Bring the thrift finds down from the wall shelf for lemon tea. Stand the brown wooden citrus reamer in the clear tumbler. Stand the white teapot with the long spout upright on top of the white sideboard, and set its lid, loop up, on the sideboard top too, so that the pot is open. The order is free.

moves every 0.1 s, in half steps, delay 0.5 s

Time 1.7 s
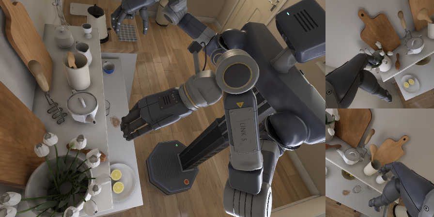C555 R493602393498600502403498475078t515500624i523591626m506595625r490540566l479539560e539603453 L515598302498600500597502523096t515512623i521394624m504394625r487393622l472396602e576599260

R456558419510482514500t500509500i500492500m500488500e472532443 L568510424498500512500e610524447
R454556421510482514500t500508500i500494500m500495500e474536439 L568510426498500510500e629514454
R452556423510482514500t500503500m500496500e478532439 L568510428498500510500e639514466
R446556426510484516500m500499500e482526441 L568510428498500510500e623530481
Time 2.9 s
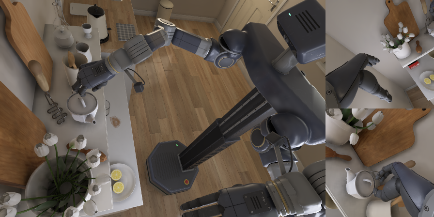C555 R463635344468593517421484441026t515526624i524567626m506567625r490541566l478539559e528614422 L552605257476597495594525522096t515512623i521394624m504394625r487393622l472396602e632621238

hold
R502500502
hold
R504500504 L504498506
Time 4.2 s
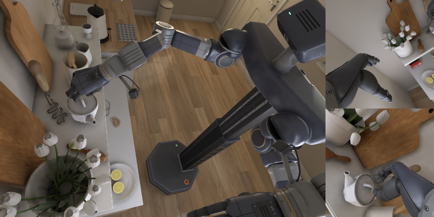C555 R461637343466592517422483439026t515526624i524567626m506567625r490541566l479539559e528615421 L554605255475597494594526522096t515512623i521394624m504394625r487393622l472396602e634623238

R498526506498498500500
R500518506
R500510506
R502504504
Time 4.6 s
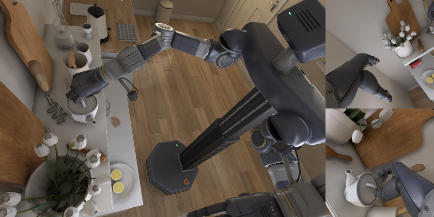C555 R460642344466592517422483439026t515526624i524567626m506567625r490541566l479539559e528618422 L554605255475597494594526522096t515512623i521394624m504394625r487393622l472396602e634623238

hold
hold
hold
hold
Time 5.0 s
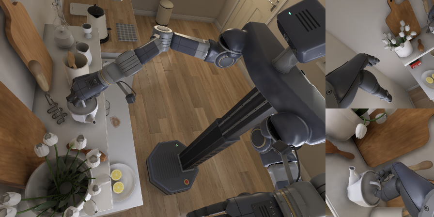C555 R459647344466593516423482439026t515526624i524567626m506567625r490541566l479539559e528621423 L554605255475597494594526522096t515512623i521394624m504394625r487393622l472396602e634623238

R502498504
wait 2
Rt500505500i500494500m500495500
hold
Rt500505500i500493500m500495500
Rt500504500i500493500m500495500
Rt500504500m500495500
Rt500504500m500495500
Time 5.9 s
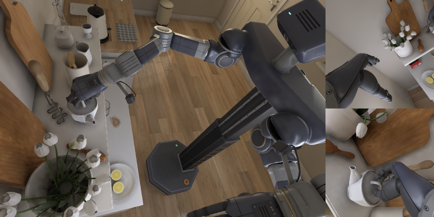C555 R459647344466593516423482439024t515527624i524566626m506566626r490541566l479539559e528621423 L554605255475597494594526522096t515512623i521394624m504394625r487393622l472396602e634623238

Rt500504500
Rt500502499i499498499m500498499
R502496504t500505498i499494498m500497498r500500498l500500498
R502494502t500502500i500500499m500499499r500499500l500500501
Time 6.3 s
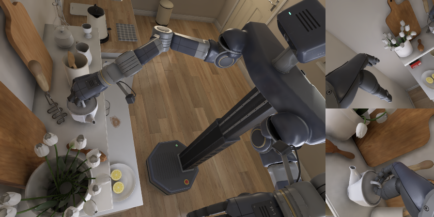C555 R459647344466593516423482439011t515532624i524558626m506560626r490541566l479539559e528621423 L554605255475597494594526522096t515512623i521394624m504394625r487393622l472396602e634623238

R500488502t500502500i500499500m500499500l500500501
R498482500500502500500t501506498i499497499m500497499r500500498l500501499
R498474498r500500497l500500497
R500466498i499496499r500500497l501500497
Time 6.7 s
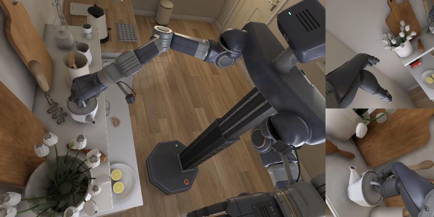C555 R459647344466593516423482439005t515536624i524555626m506556625r490541566l479539559e528621423 L554605255475597494594526522096t515512623i521394624m504394625r487393622l472396602e634623238

R500464500t500504499r500500497l501500498e498476490
R500466504r500500497l500500498e500474494
R502470506r500500497l500500498e500482496
R504480506
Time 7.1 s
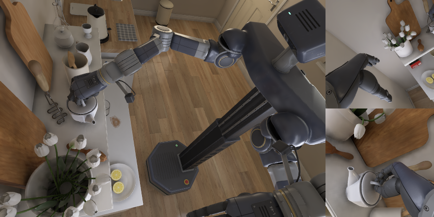C555 R458644344466593517422483439002t516538624i524554625m506555625r490540565l479540558e528619421 L554605255475597494594526522096t515512623i521394624m504394625r487393622l472396602e634623238

R504486504r500501498l500501498
R504494502
Rl500501499
Rt500503500m500499500r499501500
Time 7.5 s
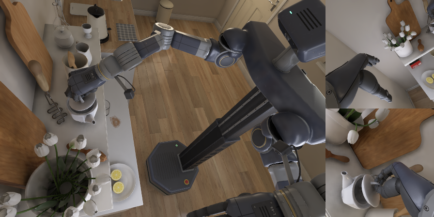C555 R458637343466593517422483439001t515538623i523554626m506555625r490540561l479539555e528615420 L554606255475597494594526522096t515512623i521394624m504394625r487393622l472396602e634623238

hold
R508496510t500503499l500500501
R517494518500502502500t500502499i500498499r500500501
R531488531t500501499i500499499m500500499r500500502l501500502
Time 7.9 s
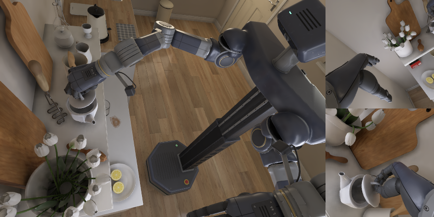C555 R458635343466593517422483439001t515538623i523554626m506555625r491541559l479540553e528614420 L554605255475597494594526522096t515512623i521394624m504394625r487393622l472396602e634622238

R547484543500504500500r500500502l501499502
R560482558500506500500m500500501r500500502
R570482568500506502500t501505499i500498500m500498500e514496564
R570488572500508500500t501506499m500497499r500500499l500500499e518496567
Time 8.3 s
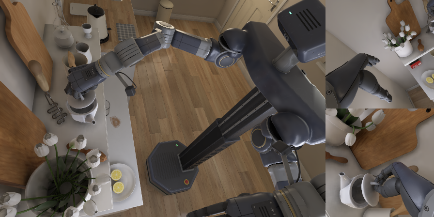C555 R459635344466593517422482440002t515537624i523554625m506555625r490541559l478541553e528614422 L554605255475597494594526522096t515512623i521394624m504394625r487393622l472396602e634622238

R564496572500508500500i499497499r500501498l500501498e520504563
R556506570500508500500t500504499r500501498e524508565
R546518567500508500500t500502499i499497499
R538530565500506500500t500501500i500498500m500499500l500500501
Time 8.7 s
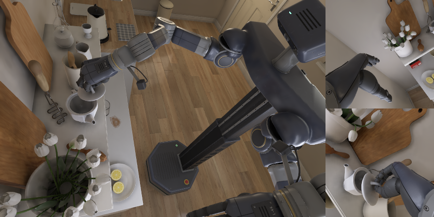C555 R469631354465592518421481442003t515537624i524554625m506556625r490541561l479540555e530614434 L554605255475597494594526522096t515512623i521394624m504394625r487393622l472396602e634623238

R530540563500506500500t500501500r500499502
R524552561500508500500t500501500m500500501l501499502
R516562560500508500500i500499500r500499503l501499502e539542549
R506572558500506502500t500501500l501499502e545546549
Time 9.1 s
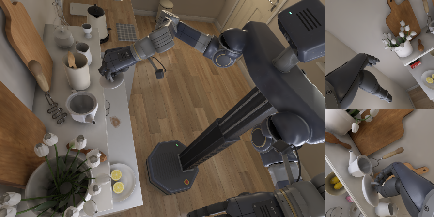C555 R483632369465592519418480447001t515538624i523553625m506554625r490542560l478541554e535616449 L554605255475597494594526522096t515512623i521394624m504394625r487393622l472396602e634623238

R500580556500508502500m500499499r500500502l500500502e547552545
R496586554500508500500e547556535
R492592554500506500500i500500499m500500499r500500501l500500501e553560531
R491594554500506502500e557560528
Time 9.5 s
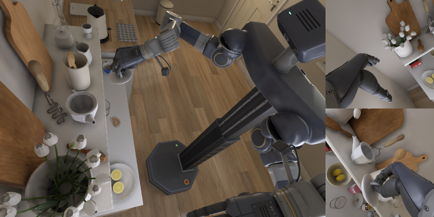C555 R488642383466592521415479452002t515537624i524553626m506555626r490541561l479540555e543625461 L554605255475597494594526522096t515512623i521394624m504394625r487393622l472396602e634622238

R491594554500508502500r500500501e555556522
R489596554498508502500e556552516
R487596554498508502500l500500501e554548511
R487594554500506502500e550544505
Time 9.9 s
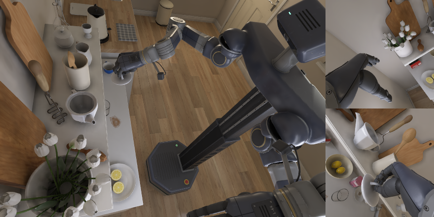C555 R488660395466591522413478456003t515536625i524553626m507554625r490541564l479540558e555637469 L554605255475597494594526522096t515512623i521394624m504394625r487393622l472396602e634622238

R485594552500506502500e544544499
R483594552500508502500e538542493
R483594552500508502500t500501499e532540489
R481592551498506502500e528538485
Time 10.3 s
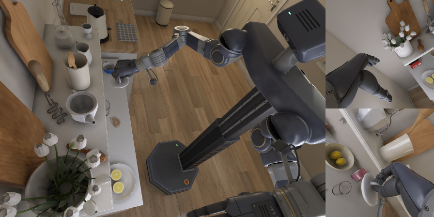C555 R485682407466591524411477462003t515536625i524554625m507555625r490541565l479539558e567649473 L554605255475597494594526522096t515512623i521394624m504394625r487393622l472396602e634623238

R479592551498506502500e523538481
R477592551500508502500e513538474
R477592551500508502500t501504499i499499500m500499500e507540468
R477592551500508502500i499498499m500498499r500500499l501500499e503540462
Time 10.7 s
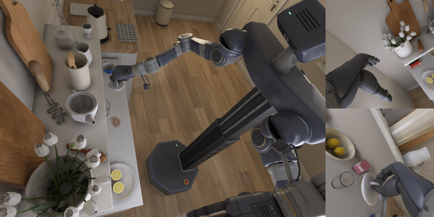C555 R480704418466591525409476466003t515536625i524554625m507555625r490541565l478539559e576659472 L554605255475597494594526522096t515512623i521394624m504394625r487393622l472396602e634623238

R475592551500506504500r500500498l501500498e497540456
R477588547498506504500e491538450
R481582541498506502500i500498500r500500498l500500498
R487570532500506502500
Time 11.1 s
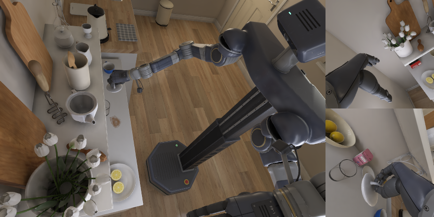C555 R475725429467591527408475472003t515536624i524554625m507555625r490541565l478539559e580667466 L554605255475597494594526522096t515512623i521394624m504394625r487393622l472396602e634623238

R495558524t500504499
R508544514t500503499
R514532508t500502499
R518522506t500501500i500499500m500500501
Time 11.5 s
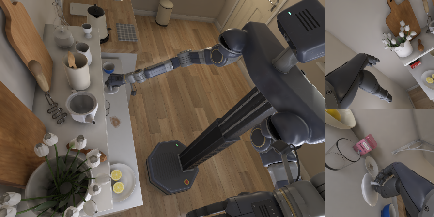C555 R469745440467590527407473476002t516537624i524553625m507554625r490541563l479539557e578675456 L554605255475597494594526522096t515512623i521394624m504394625r487393622l472396602e634622238

R518514504r500500501l500500501
R514508504
R510506502
Rr500500501l500500501
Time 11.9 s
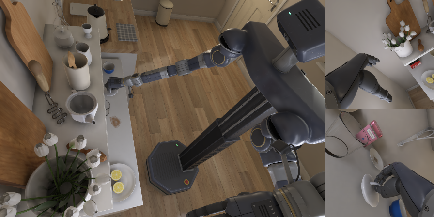C555 R469758445467590528406473478001t516537624i524553625m507554625r490541562l479539556e579682444 L554605255475597494594526522096t515512623i521394624m504394625r487393622l472396602e634623238

hold
R502498502t500501499r500500501
Rr500500501l501500501
Rt500501500
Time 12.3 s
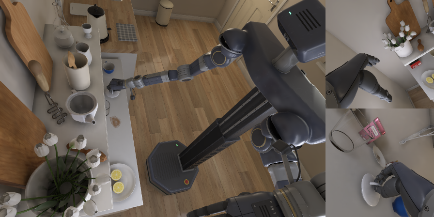C555 R473762446467590528406472478003t515536624i524553626m507555626r490541563l478539557e582685440 L554605255475597494594526522096t515512623i521394624m504394625r487393622l472396602e634623238

hold
hold
R500498498r500500501
hold
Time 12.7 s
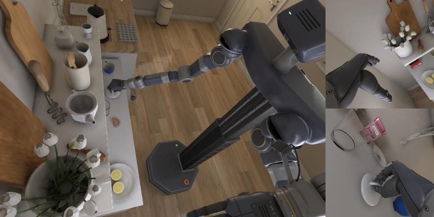C555 R473762446467590528406472478003t515536624i524553626m507555626r490541564l478539558e582685440 L554605255475597494594526522096t515512623i521394624m504394625r487393622l472396602e634623238

R502498500
hold
hold
hold
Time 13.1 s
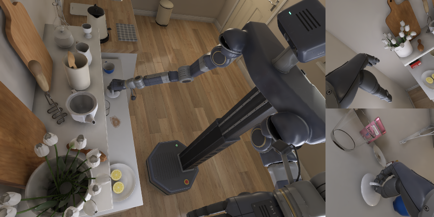C555 R473762446467590528406472478003t515535625i524553626m507555626r490541564l479539558e582685439 L554605255475597494594526522096t515512623i521394624m504394625r487393622l472396602e634623238

Rt500501500i499500500
Rt500499500i500501500m500501500
Rt500498500i500502500m500503500
Rt500496500i500504500m500504500
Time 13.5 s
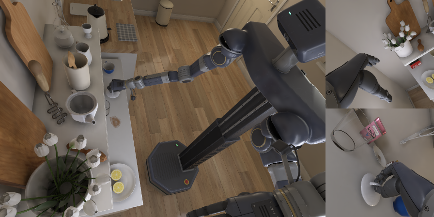C555 R473762445467590528406472478003t515535625i524553626m507555626r490541565l479539558e582685439 L554605255475597494594526522096t515512623i521394624m504394625r487393622l472396602e634623238

Rt500495500i500505500m500505500
Rt500489500i500514500m500512500
Rt500492500m500511500l500500501
Rr500500501
Rt501496500
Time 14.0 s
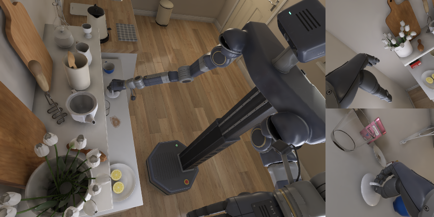C555 R473762445467590528406472478008t515533625i524555626m507557626r490541565l479539558e582685439 L554605255475597494594526522096t515512623i521394624m504394625r487393622l472396602e634623238

hold
Rt501496500
R502498502t501496500
R502488500t501496500
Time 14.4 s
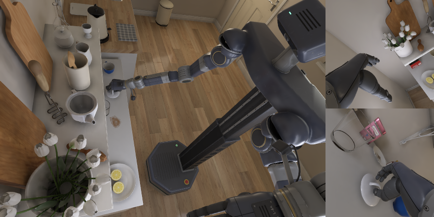C555 R472762445467590528406472478028t514526624i524568626m507569626r490541566l479539559e582685440 L554605255475597494594526522096t515512623i521394624m504394625r487393622l472396602e634623238

R504478498
R506464496t500500501
R510452488t500502501e508470562
R515436478496498500500t500502500e508462570
R517426468496494500500e506456570
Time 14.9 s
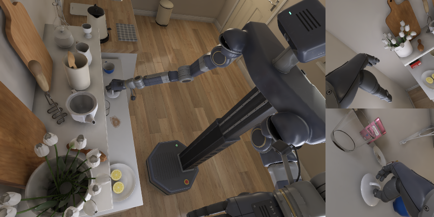C555 R473761445467590528406473478031t515523624i524569626m507570626r490541566l479539559e582684442 L554605255475597494594526522096t515512623i521394624m504394625r487393622l472396602e634623238

R519418461496492498500
R521414455494490498500
R521410449492490498500
R519408447492490498500
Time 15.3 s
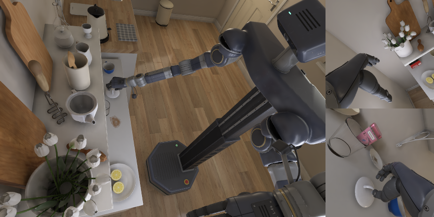C555 R474750442466590527407472478031t515523625i524569626m507570626r490541566l479539559e584678454 L554605255475597494594526522096t515512623i521394624m504394625r487393622l472396602e634623238

R519408447494488500500
R517408446494488500500e477444535
R517408446492490498500
R517408446492490498500
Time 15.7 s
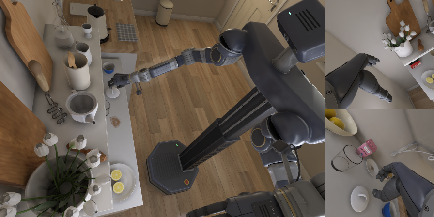C555 R478732432466591521408472473030t515524624i524569626m507570626r490541566l479539559e585668467 L554605255475597494594526522096t515512623i521394624m504394625r487393622l472396602e634623238

R515406448494488500500
R515406448494488500500e468444517
R515406448492490500500e462442511
R513408448492490500500
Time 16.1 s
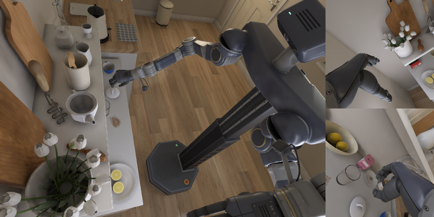C555 R482712420465593514410471467030t515524624i524569626m507570626r490541566l479539559e581657475 L554605255475597494594526522096t515512623i521394624m504394625r487393622l472396602e634623238

R511408448492490498500
R511408448492490498500
R509410448494490500500e458440493
R505414448494490500500e458438491
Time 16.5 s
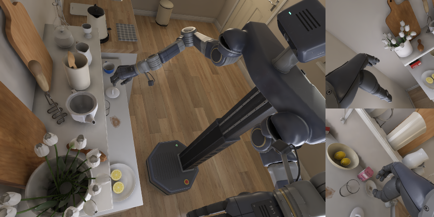C555 R486691408465593506413469461030t515524624i524569626m507570626r490541566l479539559e574645479 L554605255475597494594526522096t515512623i521394624m504394625r487393622l472396602e634623238

R500420444492488500500
R494426442492488500500
R486436442492490500500
R480444439492490500500
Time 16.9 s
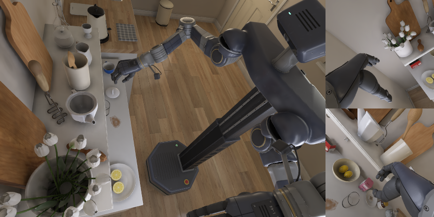C555 R488671396465594498416468456030t515524624i524569626m507570626r490541566l479539559e565632478 L554605255475597494594526522096t515512623i521394624m504394625r487393622l472396602e634622238

R472452435492490500500e451472459
R466460433494490500500
R458468431494490500500
R454476431492490500500
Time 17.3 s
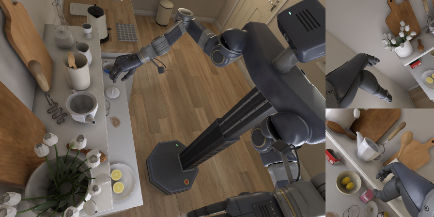C555 R486655383467594490420466451030t515524624i524569626m507570626r490541566l479539559e556623473 L554605255475597494594526522096t515512623i521394624m504394625r487393622l472396602e634623238

R456484437492490500500
R459490447494492500500e465498451
R469494461e477496461
R483496478498498502500e485500474
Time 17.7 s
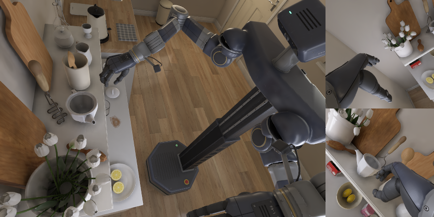C555 R478646367469593483423465446030t515524624i524569626m507570626r490541566l479539559e544618463 L554605255475597494594526522096t515512623i521394624m504394625r487393622l472396602e634622238

R494498492498498502500e492502488
R500500500
hold
hold
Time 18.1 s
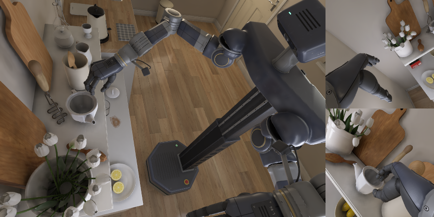C555 R469644354471593478426463444030t515524624i524569626m507570626r490541566l479539559e537617452 L554605255475597494594526522096t515512623i521394624m504394625r487393622l472396602e634623238

hold
hold
hold
R504498504
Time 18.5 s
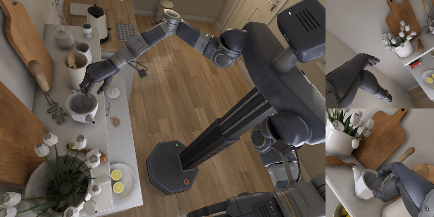C555 R468643353470593477427462443030t515524624i524569626m507570626r490541566l479539559e536617450 L554605255475597494594526522096t515512623i521394624m504394625r487393622l472396602e634623238

hold
hold
hold
R502506502
R502516500
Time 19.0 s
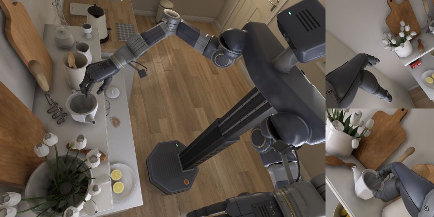C555 R468644353470593477427462443030t515524624i524569626m507570626r490541566l479539559e536617450 L554605255475597494594526522096t515512623i521394624m504394625r487393622l472396602e634623238

R504524500
R506530500500498500500
R506536502
R504538502
R504530500e498514494
